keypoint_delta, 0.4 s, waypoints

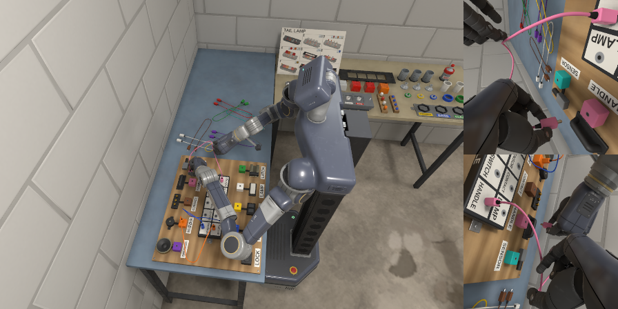R -66 1124 913, -49 72 50, -64 10 -77, 13, tips 15 27 124, 15 66 125, 6 43 74, -10 40 66, -21 39 60. L -198 1167 804, -70 69 18, -29 -4 -96, 1, tips 16 -37 124, 16 -60 125, 7 -45 62, -10 -43 56, -22 -42 51. Base. Camera 1289, 0 79 61, 100 0 0

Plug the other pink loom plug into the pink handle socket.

R481505496525493520519487539t501501500i500500500m500500499r500500500l499500499 L499542489502500519501498510t501483494i503519493m500500500r500500500l501500500 B500500500
